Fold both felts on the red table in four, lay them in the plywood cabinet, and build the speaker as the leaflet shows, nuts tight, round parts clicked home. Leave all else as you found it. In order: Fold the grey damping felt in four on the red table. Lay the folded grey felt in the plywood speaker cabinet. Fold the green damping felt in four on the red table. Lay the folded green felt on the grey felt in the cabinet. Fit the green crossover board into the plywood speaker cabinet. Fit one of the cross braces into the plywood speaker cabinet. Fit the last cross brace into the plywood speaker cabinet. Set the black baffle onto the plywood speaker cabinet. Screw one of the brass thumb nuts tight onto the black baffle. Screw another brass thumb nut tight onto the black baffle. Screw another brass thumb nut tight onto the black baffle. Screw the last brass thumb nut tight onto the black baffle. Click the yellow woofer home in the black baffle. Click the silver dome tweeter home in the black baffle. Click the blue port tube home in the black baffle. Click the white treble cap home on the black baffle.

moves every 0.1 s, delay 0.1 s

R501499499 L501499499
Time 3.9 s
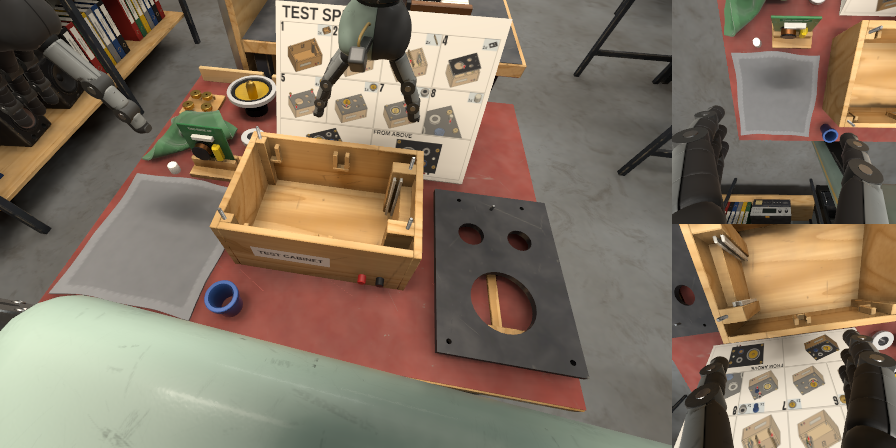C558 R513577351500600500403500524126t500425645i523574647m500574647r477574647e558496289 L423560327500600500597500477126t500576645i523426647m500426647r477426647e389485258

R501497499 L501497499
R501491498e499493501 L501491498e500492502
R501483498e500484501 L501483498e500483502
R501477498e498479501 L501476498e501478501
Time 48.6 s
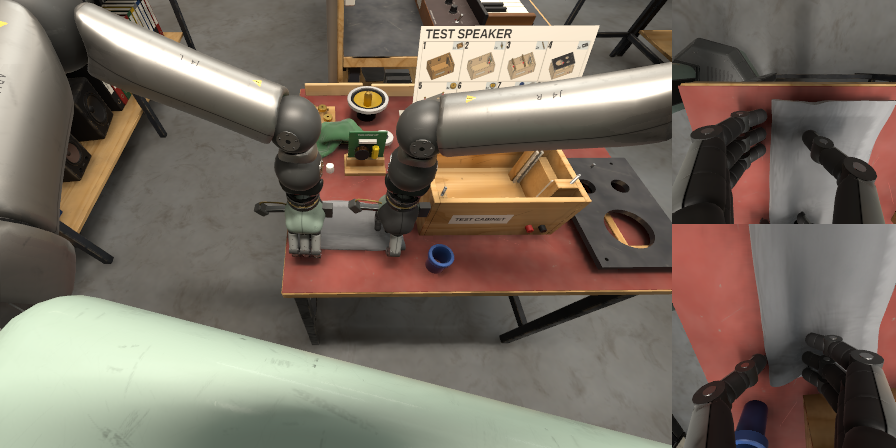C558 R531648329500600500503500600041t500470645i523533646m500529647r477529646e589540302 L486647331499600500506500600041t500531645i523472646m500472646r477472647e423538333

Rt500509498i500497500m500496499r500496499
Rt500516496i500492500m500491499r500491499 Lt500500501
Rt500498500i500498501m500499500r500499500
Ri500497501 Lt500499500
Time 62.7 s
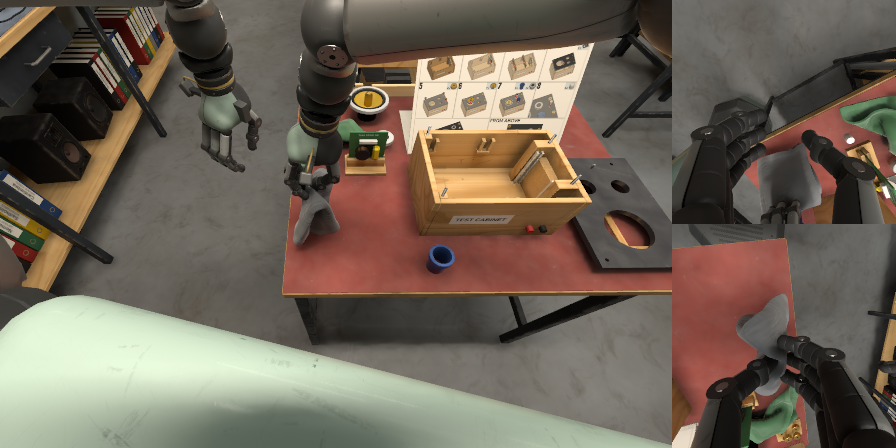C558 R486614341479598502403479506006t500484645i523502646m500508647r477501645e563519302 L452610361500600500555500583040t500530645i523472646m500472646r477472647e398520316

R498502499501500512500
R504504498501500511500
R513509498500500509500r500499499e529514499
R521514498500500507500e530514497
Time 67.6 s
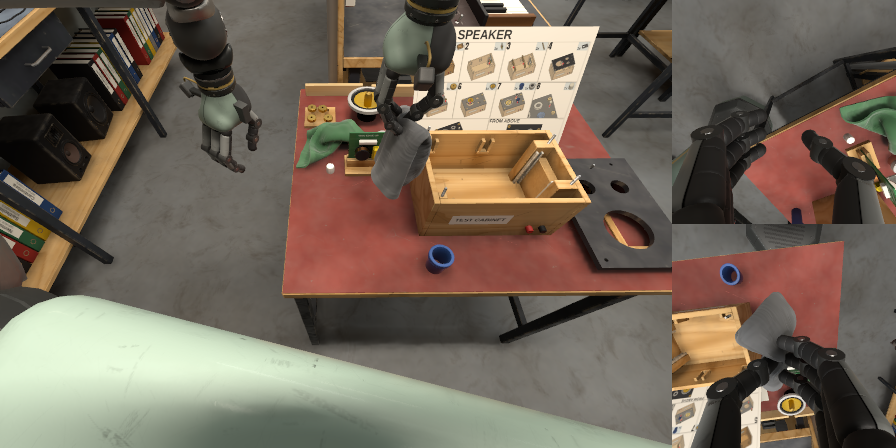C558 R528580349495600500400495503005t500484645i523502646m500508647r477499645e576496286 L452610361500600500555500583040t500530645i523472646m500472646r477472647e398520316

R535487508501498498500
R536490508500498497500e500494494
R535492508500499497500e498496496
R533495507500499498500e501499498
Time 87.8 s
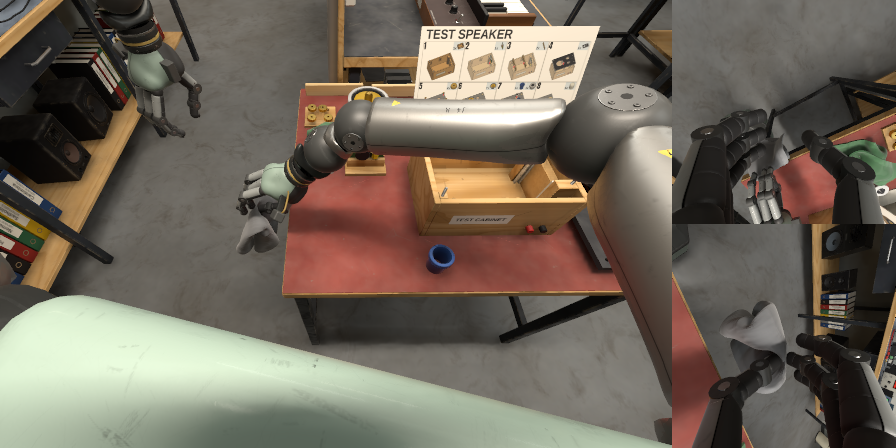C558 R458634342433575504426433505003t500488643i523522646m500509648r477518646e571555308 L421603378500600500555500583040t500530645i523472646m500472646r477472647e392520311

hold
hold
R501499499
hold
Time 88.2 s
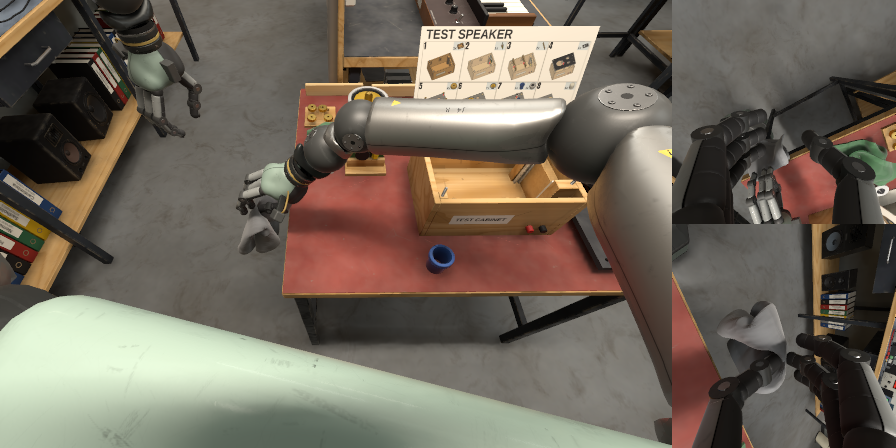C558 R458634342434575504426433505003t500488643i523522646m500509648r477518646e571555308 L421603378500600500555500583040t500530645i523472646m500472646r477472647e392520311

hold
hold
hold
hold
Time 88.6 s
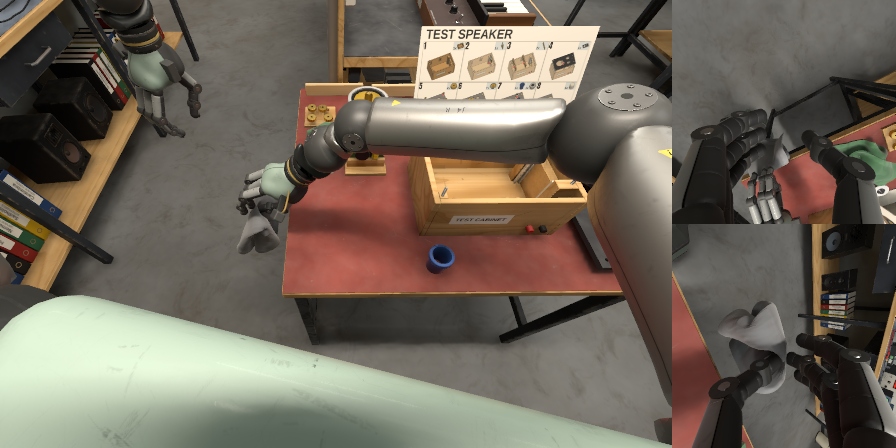C558 R458634342434575504426433505003t500488643i523522646m500509648r477518646e571555308 L421603378500600500556500583040t500530645i523472646m500472646r477472647e392520311

hold
hold
hold
hold
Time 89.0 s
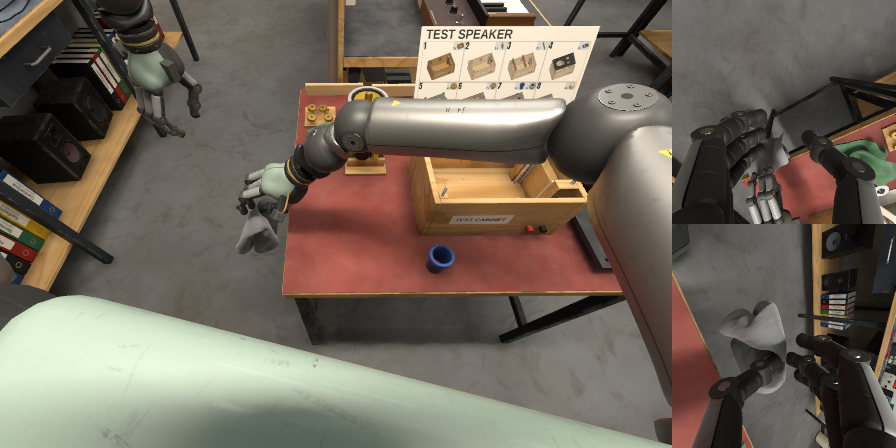C558 R458634342434575504426433505003t500488643i523522646m500509648r477518646e571555308 L421603378500600500556500583040t500530645i523472646m500472646r477472647e392520311

R504501499
R507504499
R510507498
R511509498
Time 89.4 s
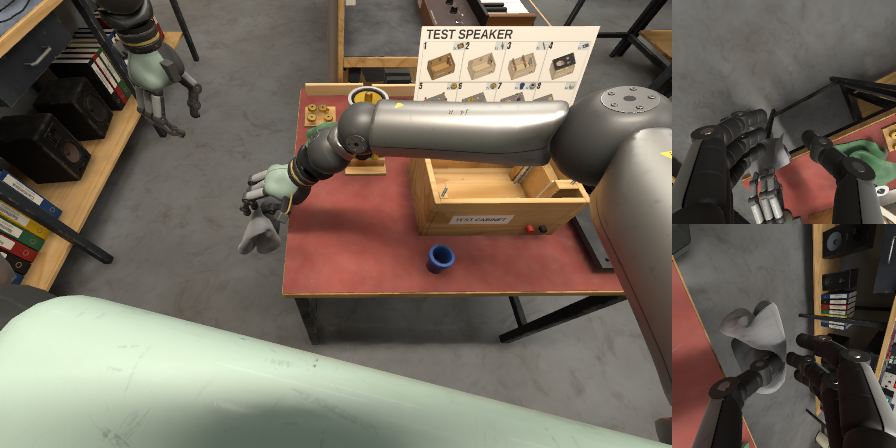C558 R460635343433575504426433505003t500488643i523522646m500509648r477518646e572556308 L421603378500600500555500583040t500530645i523472646m500472646r477472647e392520311

R513509498e508504498
R513508498e509502497
R514505498e509502498
R514504498e510500497
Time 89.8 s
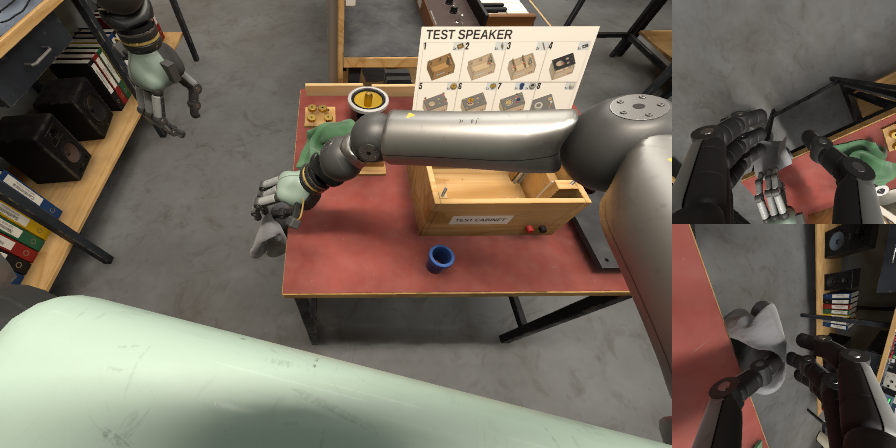C558 R465640342433575504426433505003t500488643i523522646m500509648r477518646e576558307 L421603378500600500556500583040t500530645i523472646m500472646r477472647e392520311

R514502498
R515501498
R516502498500500499500
R516502498
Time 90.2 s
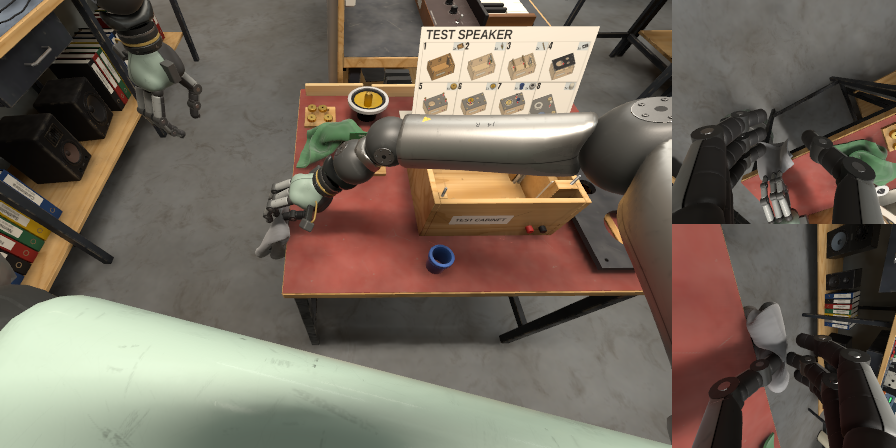C558 R471641342434575504426433505003t500488643i523522646m500509648r477518646e581557306 L421603378500600500556500583040t500530645i523472646m500472646r477472647e392520311

R516501498500500499500
R516500498
R516500498500500499500
R516500498
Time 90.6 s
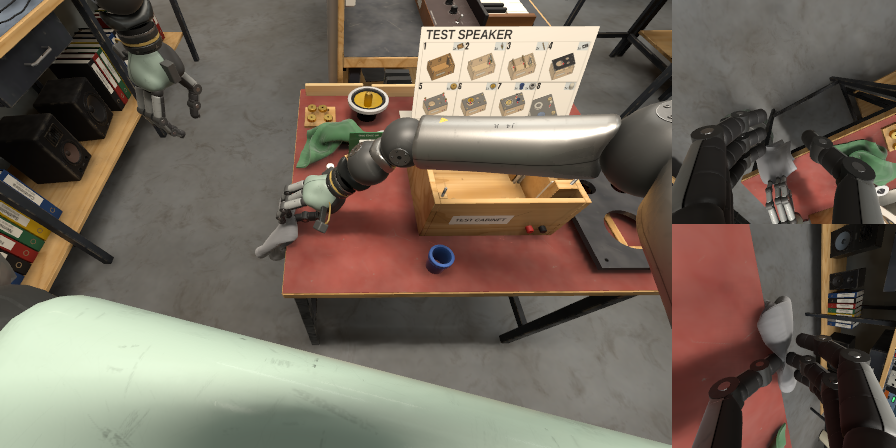C558 R478642341435576504425435505003t500488643i523522646m500509648r477518646e586557304 L421603378500600500556500583040t500530645i523472646m500472646r477472647e392520311

R516500498500500499500
R516500498
R516500498500500498500
R516499498500500497500
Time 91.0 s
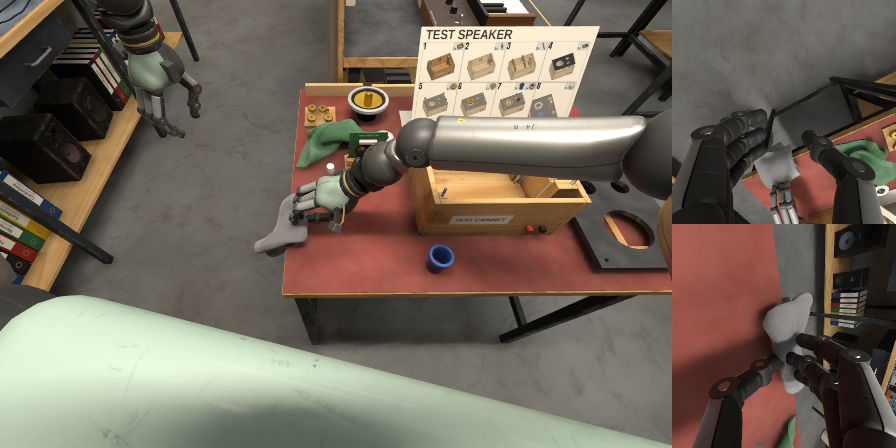C558 R485642341436577504424436505003t500488643i523522646m500509648r477518646e591556302 L421603378500600500556500583040t500530645i523472646m500472646r477472647e392520311

R516499498500500497500e505493499
R515499498500500498500e505491498
R515499498500500498500e506495498
R516500498500500497500e506497498
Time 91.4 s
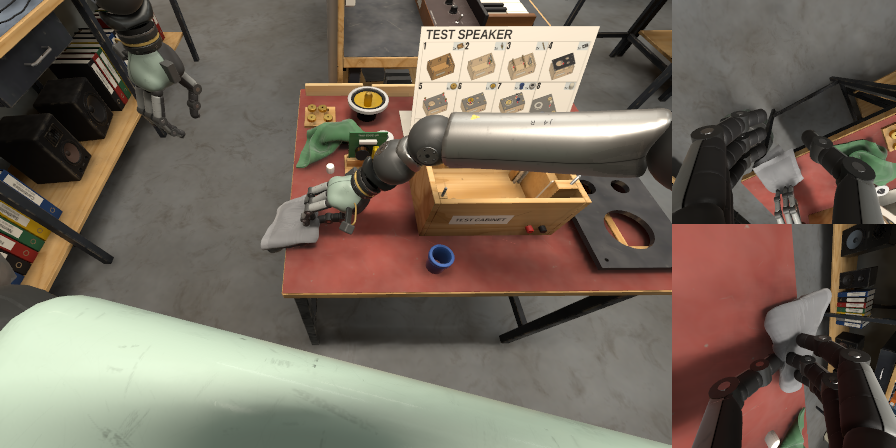C558 R491642340439579504421439505003t500488644i523522646m500509648r477518646e594553301 L421603378500600500555500583040t500530645i523472646m500472646r477472647e392520311

R516499498500500497500e506496498
R516499498500500497500e505493498
R516499498500500497500
R515500498500500497500
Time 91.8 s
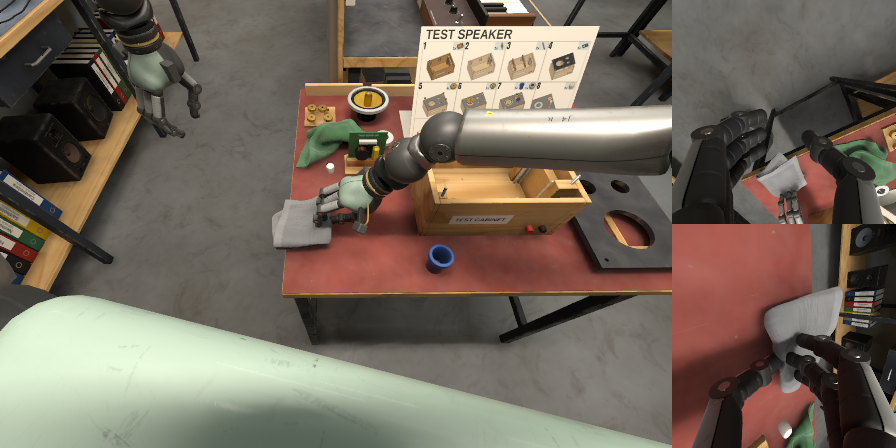C558 R498642340443582504418442505003t500488644i523522646m500509648r477518646e597551300 L421603378500600500556500583040t500530645i523472646m500472646r477472647e391520311

R515500498500500497500
R515500498500500497500
R516500498499500496500
R516500498499500496500
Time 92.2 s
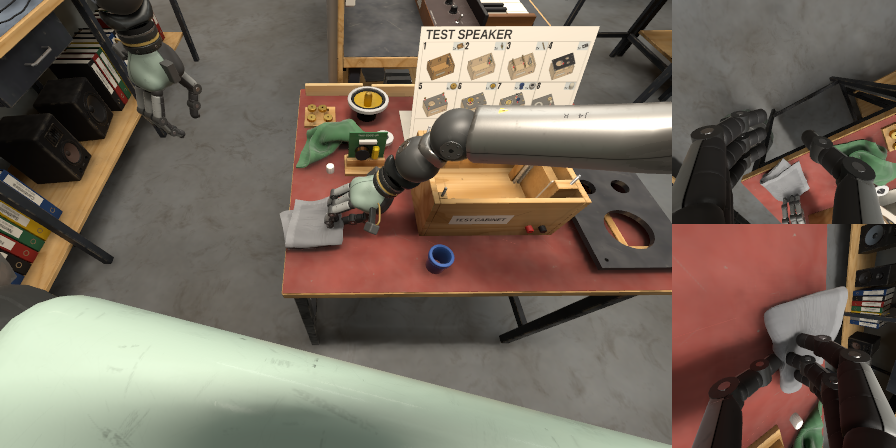C558 R505643340446584504416446505003t500488644i523522646m500509647r477518646e600549298 L421603378500600500556500583040t500530645i523472646m500472646r477472647e391520311

R515500499500500496500
R515501498500500496500
R512500498500500496500
R509500498
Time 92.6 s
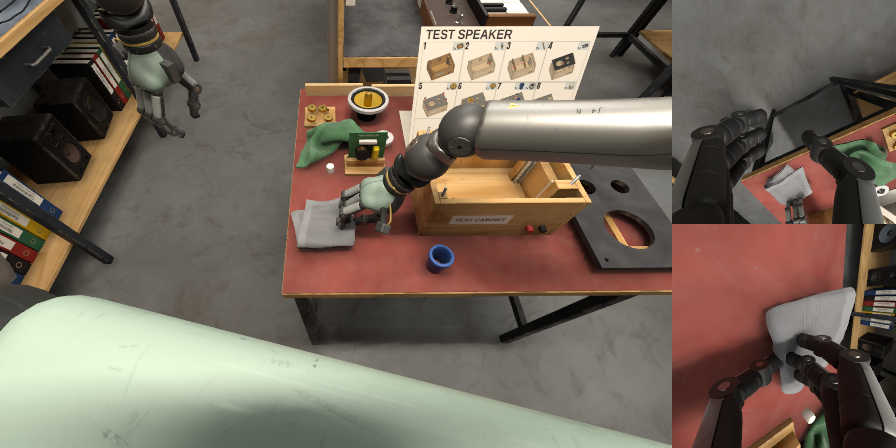C558 R511643339452587503413451506003t500488644i523522646m500509647r477518646e602546297 L421603378500600500556500583040t500530645i523472646m500472646r477472647e391520311

R505500499
hold
hold
hold
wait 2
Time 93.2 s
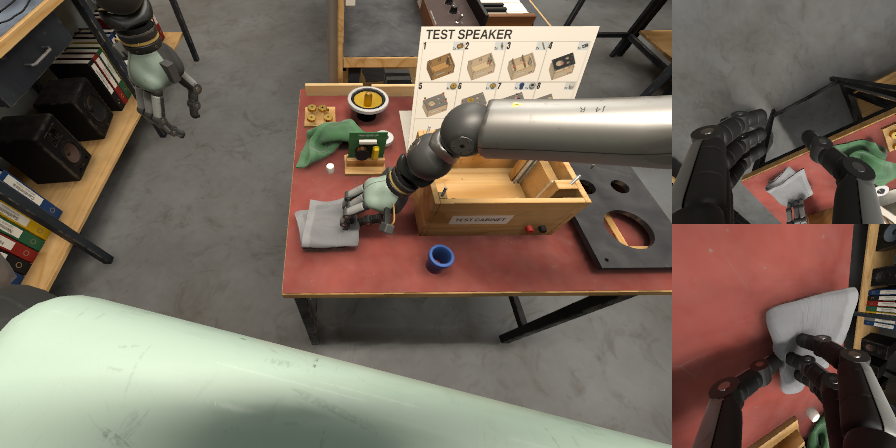C558 R513644339453588503412453506003t500488644i523522646m500509647r477517646e602546297 L421603378500600500555500583040t500530645i523472646m500472646r477472647e391520311

Ri500498500r500498500
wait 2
Ri500498500r500498500
Rr500498500
Ri500498500r500498500
Ri500498500r500498500
Rr500498500
Ri500498500r500498500
Rr500498500
Ri500498500
Ri500498500
hold
R500493499501499498500i500498500
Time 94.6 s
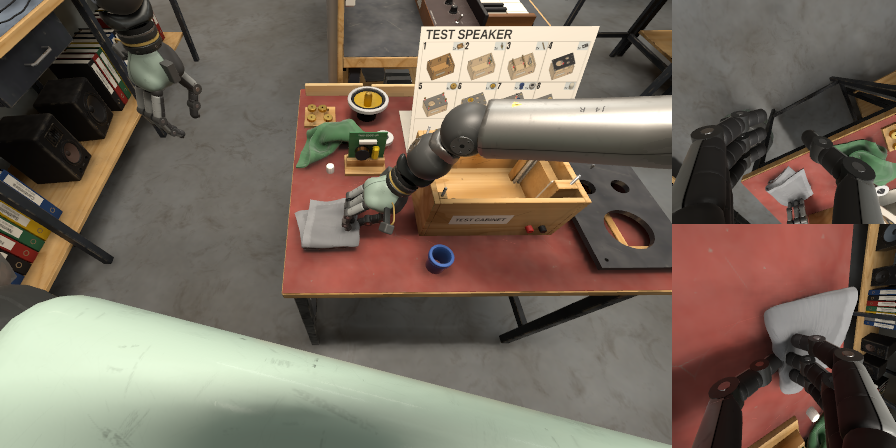C558 R513644339453588503412453506003t500488644i523517646m500509647r477512646e602546297 L421603378500600500556500583040t500530645i523472646m500472646r477472647e391520311

R498486499501497497500i500498500e492484503
R494476499502494495500i500498500
R492468498502492494500i500498500
R491464499503491493500i500498500
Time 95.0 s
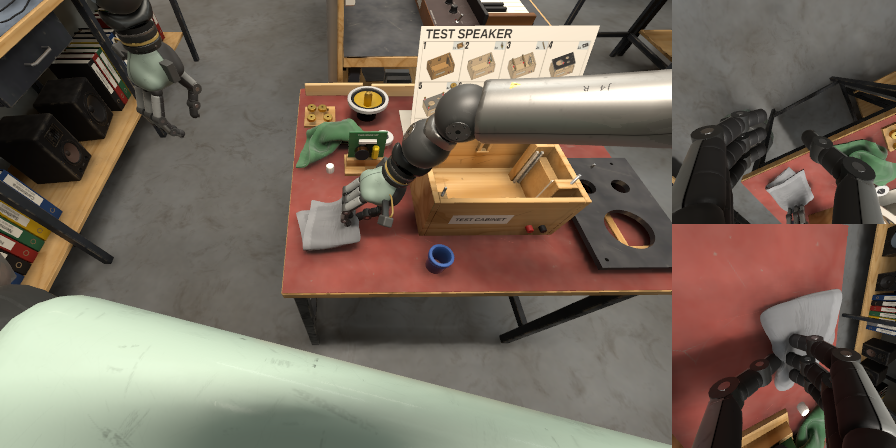C558 R511636339458591502409458499003t500488644i523515646m500508647r477512646e599539298 L421603378500600500556500583040t500530645i523472646m500472646r477472647e391520311

R492465499503491492500i500497500
R492467499503491492500
R492470499502492492500
R492473499502492493500
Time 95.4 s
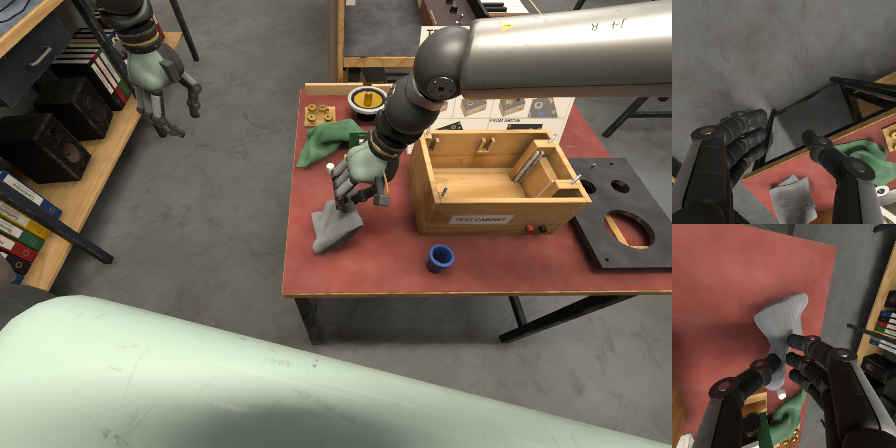C558 R508622339468595501406469485003t500488644i523512647m500508647r477512646e591527299 L421603378500600500555500583040t500530645i523472646m500472646r477472647e392520311

R492477499503491493500e474475499
R492481499503490494500
R492484499503488495500
R492487499504485497500
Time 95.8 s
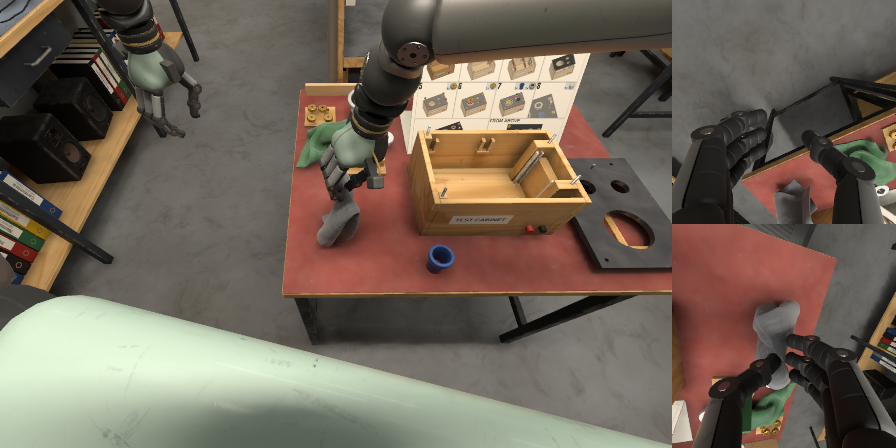C558 R504613340477597501407479471003t500488644i523512647m500508647r477512646e581516298 L421603378500600500555500583040t500530645i523472646m500472646r477472647e392520311

R493489499505484499500
R494490499505483501500
R494489499504482501500
R494490499504482501500
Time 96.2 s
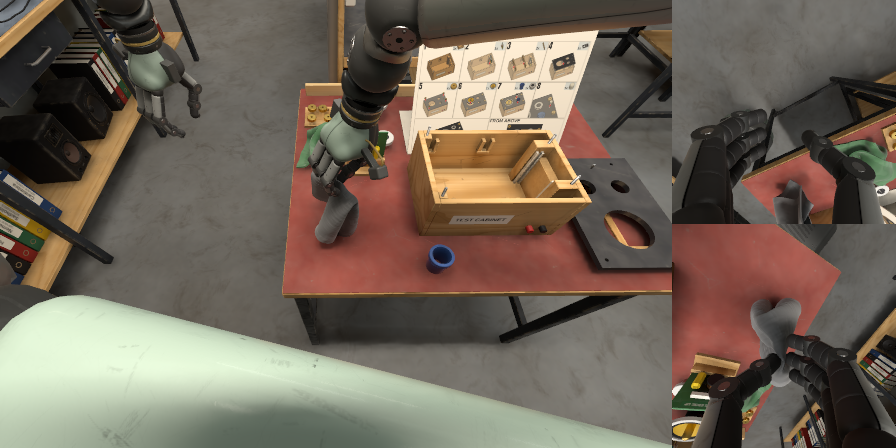C558 R501608340478598502417483447003t500488644i523512647m500508647r477512646e576512297 L421603378500600500555500583040t500530645i523472646m500472646r477472647e392520311

R493490499504482501500
R493491499504482500500
R493492499505483500500
R493492499505483501500
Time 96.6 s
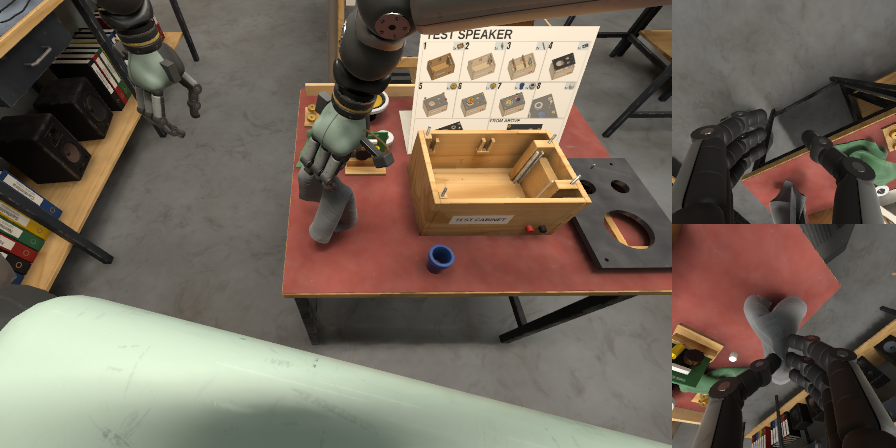C558 R497604340477597502435486426003t500488644i523512647m500508647r477512646e573508296 L421603378500600500556500583040t500530645i523472646m500472646r477472647e392520311

R494493499504483501500e492492497
R494493499504482501500
R493494499505482501500
R493495499505482500500
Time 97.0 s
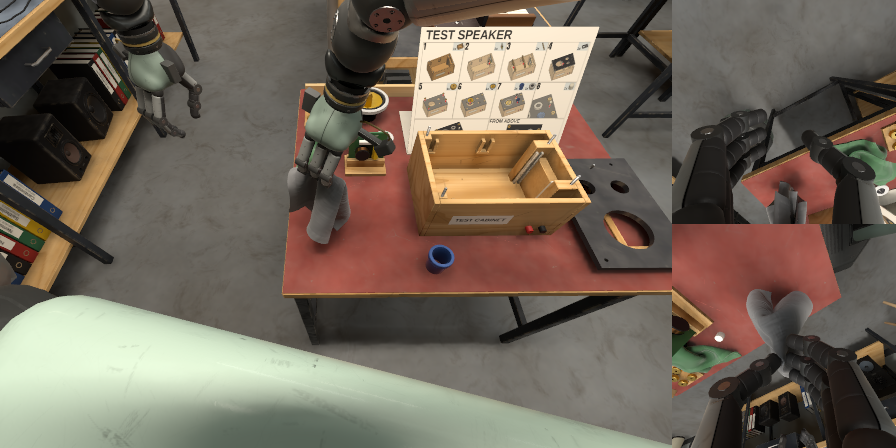C558 R494602340475597502457491410003t500488644i523512647m500508647r477512646e571505294 L421603378500600500556500583040t500530645i523472646m500472646r477472647e392520311

R493495499504483500500
R493496499504483501500
R493498499505482501500
R493498499505483501500
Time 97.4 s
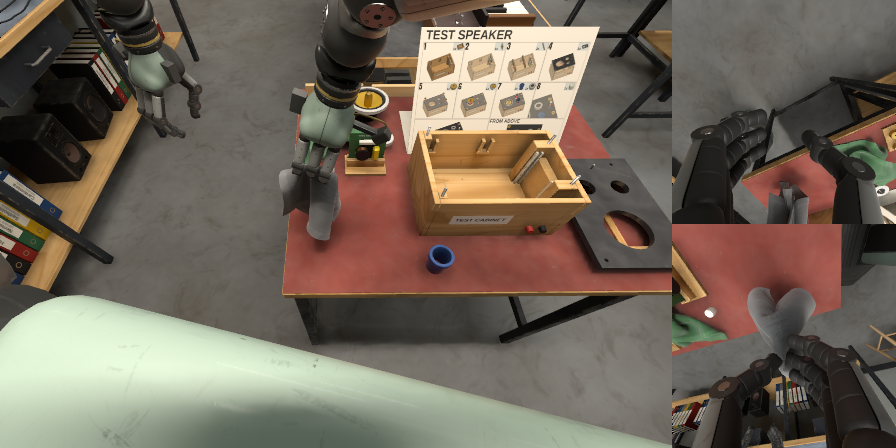C558 R491600341474597502482497402003t500488644i523512647m500508647r477512646e568503293 L421603378500600500555500583040t500530645i523472646m500472646r477472647e392520311

R492498499506483502500
R492499499507483502500
R493500499507484503500
R492500499507484503500
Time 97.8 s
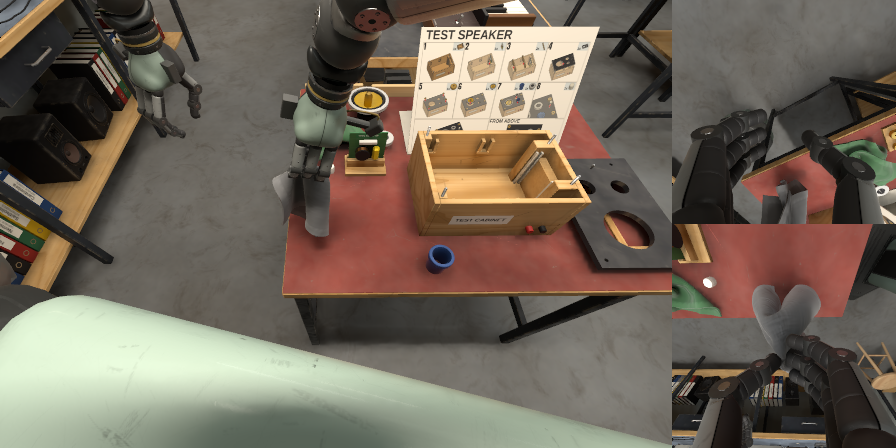C558 R487600341471596503508506401003t500488644i523512647m500508647r477512646e566502293 L421603378500600500555500583040t500530645i523472646m500472646r477472647e392520311

R493500499507484503500e496499499
R492501499507483503500
R492501499507484503500
R492501499507484503500
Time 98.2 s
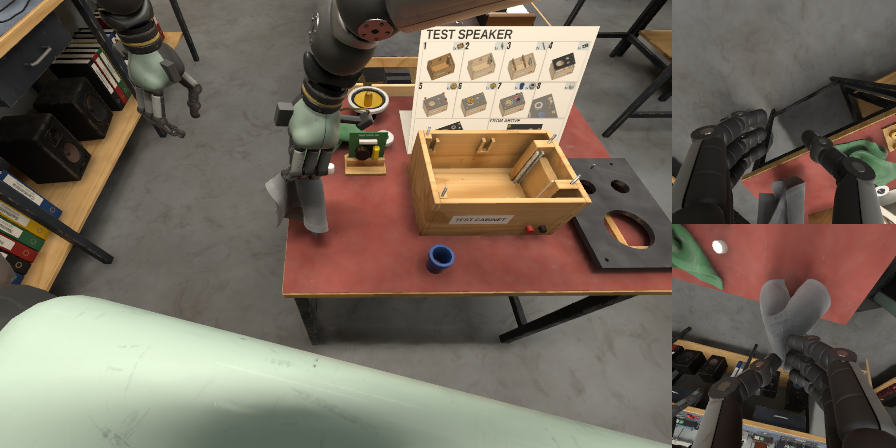C558 R483601341466594505532517407003t500488644i523512647m500508647r477512646e565501292 L421603378500600500555500583040t500530645i523472646m500472646r477472647e392520311

R492501499507484504500
R492501499508484504500
R492502499508483503500
R491503499507483503500
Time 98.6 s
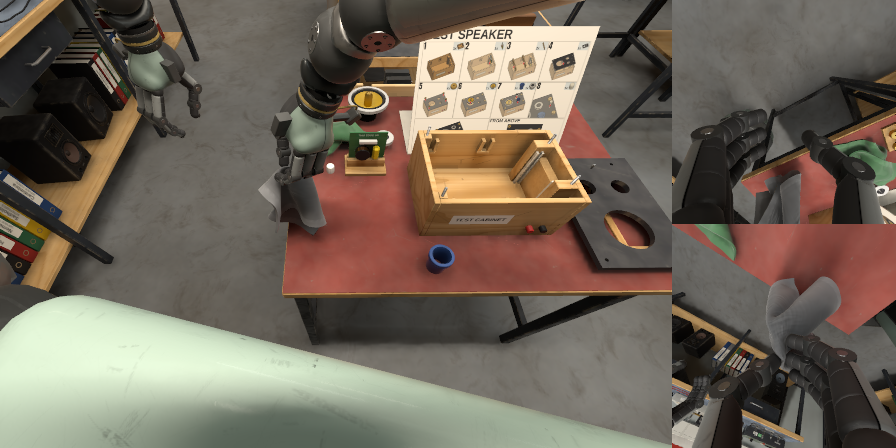C558 R479601341460591507553529420003t500488644i523512647m500508647r477512646e565502293 L421603378500600500555500583040t500530645i523472646m500472646r477472647e392520311

R490503500507484503500
R490502500507484503500
R490502499507484503500
R490504499507484503500e491504503
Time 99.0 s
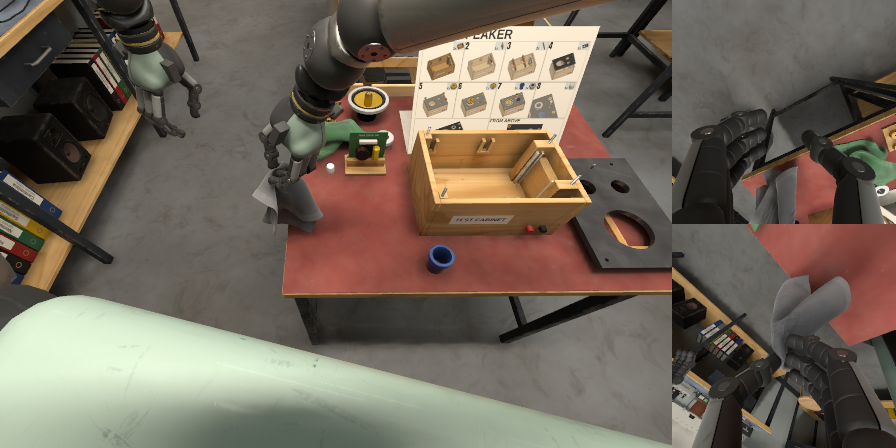C558 R474603342455589505569539439003t500488644i523512647m500508647r477512646e563503294 L421603378500600500556500583040t500530645i523472646m500472646r477472647e392520311

R490504500507484503500
R488505500508484504500
R486508499509485505500
R484513499510485506500e496518511
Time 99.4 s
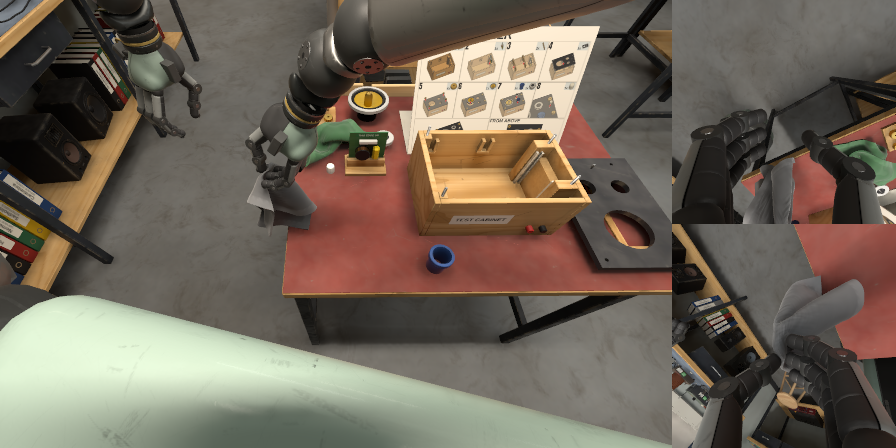C558 R469606342449586503579548462003t500488644i523512647m500508647r477512646e560505295 L421603378500600500556500583040t500530645i523472646m500472646r477472647e392520311

R483518500510486506500e497525514
R484523500510487506500e500531516
R487525499510487507500e502532515
R492525499507491506500e504532513
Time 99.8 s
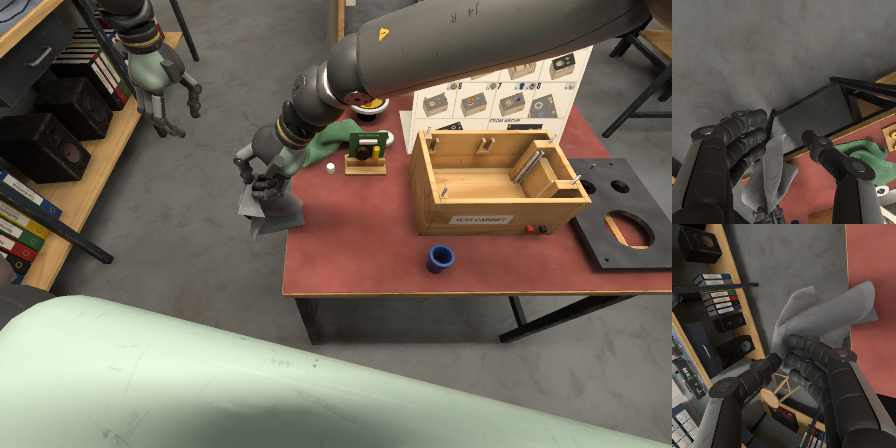C558 R461615342441581504580559488003t500488644i523512647m500508647r477512646e559514300 L421603378500600500555500583040t500530645i523472646m500472646r477472647e392520311

R496525499503496504500e506533512
R498527499501499504500e505533511
R499529499501500504500e502531509
R499525499500501503500e502529507
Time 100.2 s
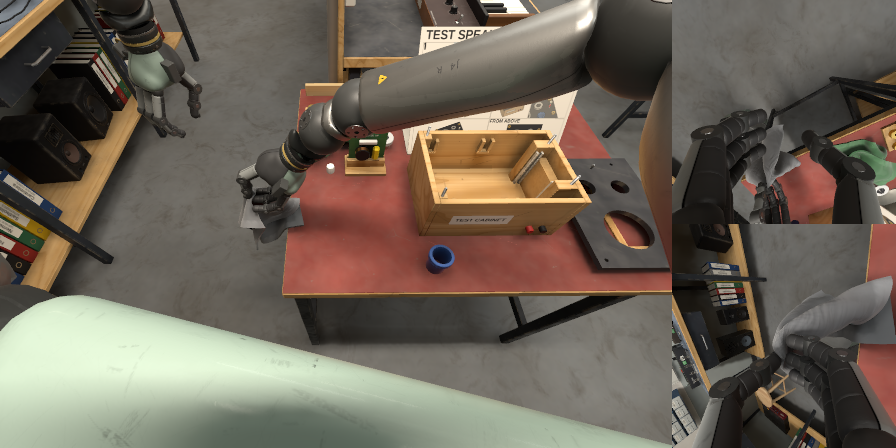C558 R459627342435576504576565495003t500488644i523512647m500508647r477512646e561528305 L421603378500600500556500583040t500530645i523472646m500472646r477472647e392520311

R500518499500500502500e505526505
R501511499501500502500e505518503
Re503508501
hold
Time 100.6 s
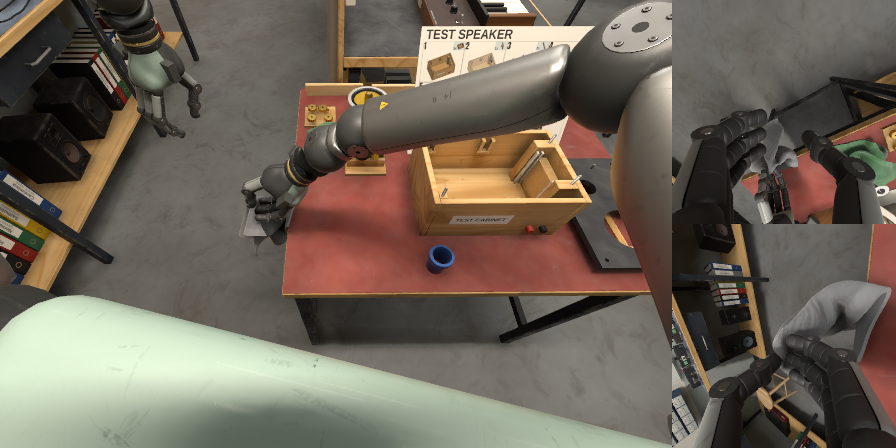C558 R458634342433574504574567496003t500488644i523512647m500508647r477512646e563538307 L421603378500600500555500583040t500530645i523472646m500472646r477472647e392520311

hold
R501499499
hold
hold
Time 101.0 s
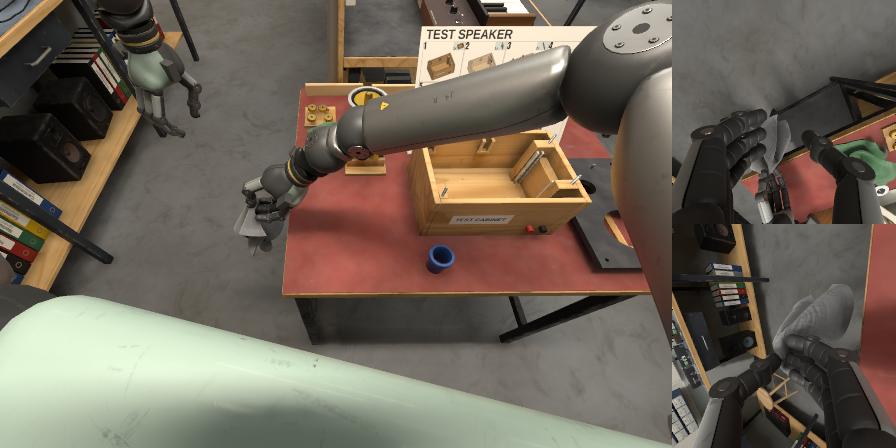C558 R458634343433574504574567496003t500488644i523512647m500508647r477512646e564538307 L421603378500600500555500583040t500530645i523472646m500472646r477472647e392520311

hold
hold
hold
R500490499500500498500
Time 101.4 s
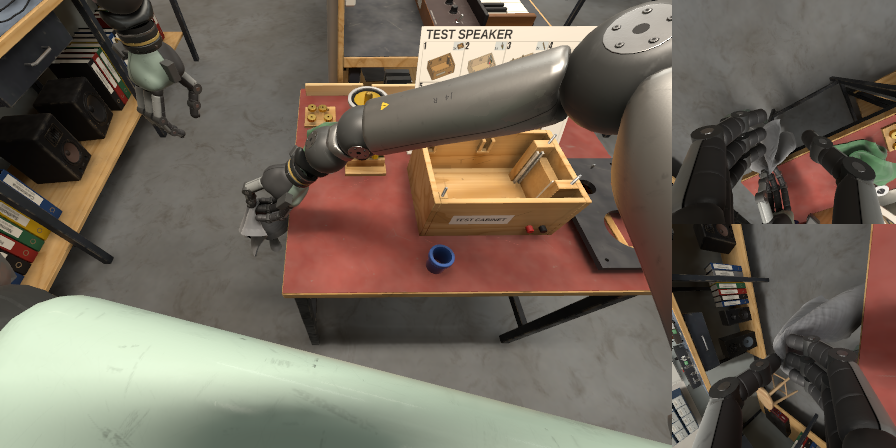C558 R458634343433574504574567496003t500488644i523512647m500508647r477512646e564538307 L421603378500600500555500583040t500530645i523472646m500472646r477472647e392520311

R501481499499500496500
R502472498499500495500
R502466497500500494500
R504465498500500493500
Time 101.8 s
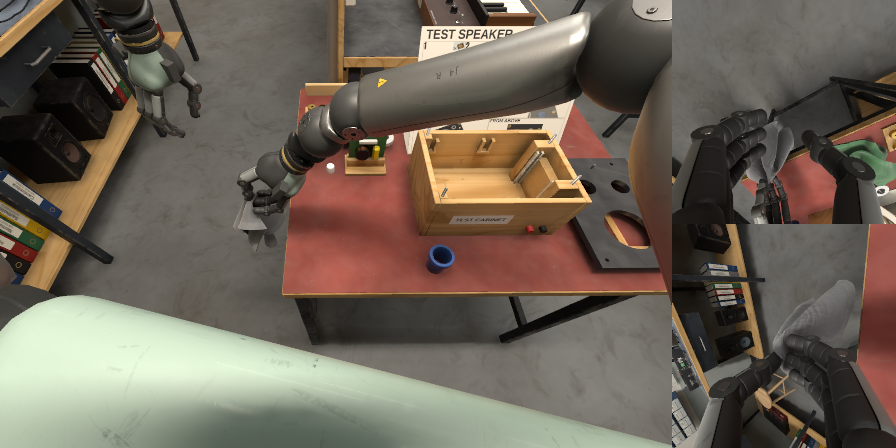C558 R459625343438578504578563495003t500488644i523512647m500508647r477512646e563531306 L421603378500600500556500583040t500530645i523472646m500472646r477472647e392520311

R504468498500500492500
R506473499499500492500
R507478498499500493500
R509482498500500492500
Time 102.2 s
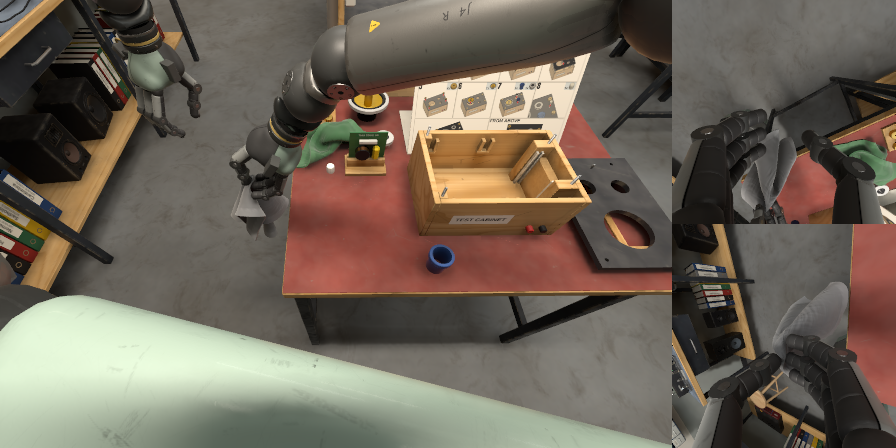C558 R461612343447585503585553494003t500488644i523512647m500508647r477512646e560519302 L421603378500600500555500583040t500530645i523472646m500472646r477472647e392520311

R512486498500499490500
R518488498499499489500
R524489497499500488500
R530490497499500488500
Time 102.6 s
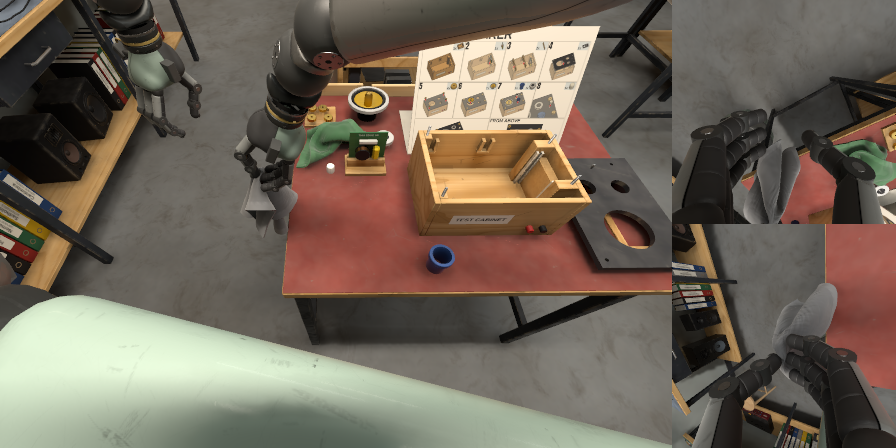C558 R468607342460592502592540494003t500488643i523512647m500509647r477512646e556511298 L421603378500600500556500583040t500530645i523472646m500472646r477472647e392520311

R533492497499500489500
R534493497500500489500
R533495497500500488500
R531498497499500489500
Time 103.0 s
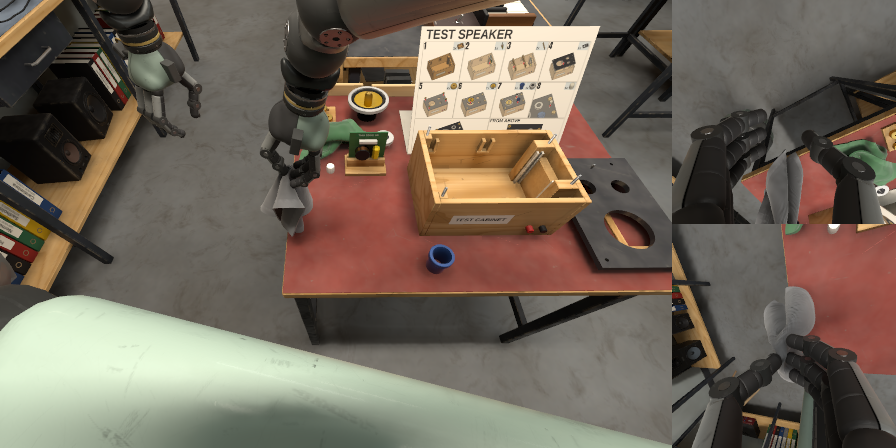C558 R482604341476597502597524494003t500488643i523512647m500509648r477512646e555503294 L421603378500600500555500583040t500530645i523472646m500472646r477472647e392520311

R529500497499500491500e494490493
R528502497500500492500
R528504497500500493500
R529507497499500493500
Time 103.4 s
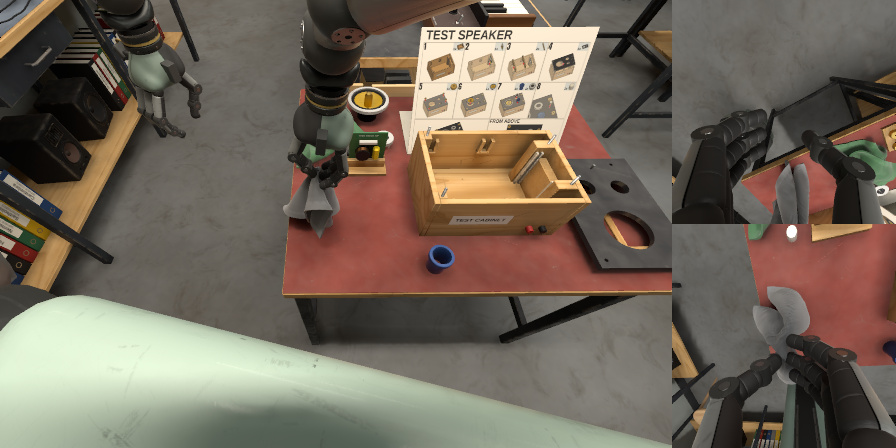C558 R495605340490599501599510494002t500489643i523512647m500509648r477512646e554498290 L421603378500600500555500583040t500530645i523472646m500472646r477472647e392520311

R528507498500500493500e503505503
R522507497500500493500e503507505
R515506498500500495500e499504503
R508503499e497501501
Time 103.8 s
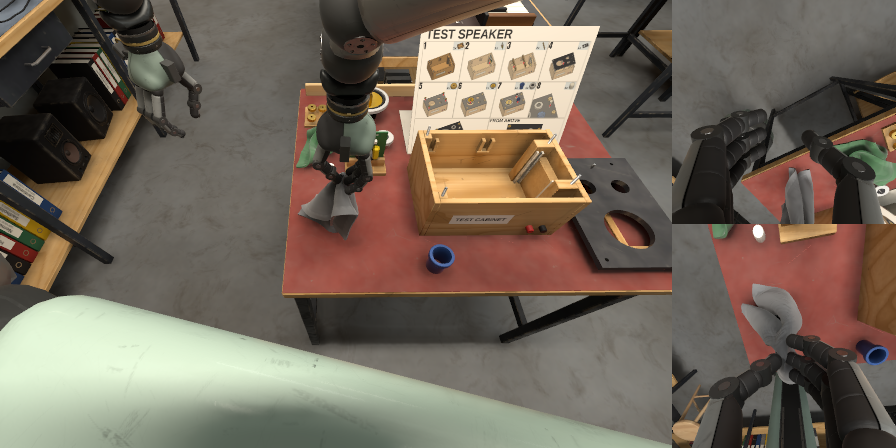C558 R505608340499600500600501494002t500489643i523512647m500509648r477512646e556498290 L421603378500600500555500583040t500530645i523472646m500472646r477472647e392520311

R503500498
hold
hold
hold
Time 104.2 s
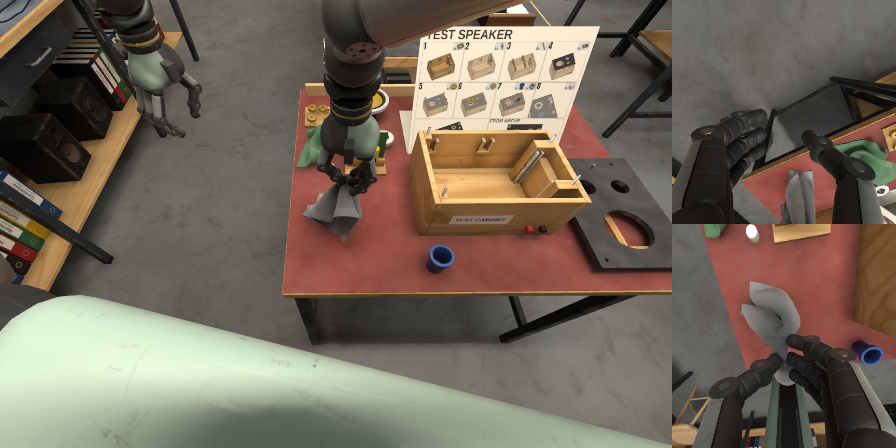C558 R506609340500600500600500494002t500489643i523512647m500509648r477512646e556498290 L421603378500600500555500583040t500530645i523472646m500472646r477472647e392520311

hold
hold
hold
hold
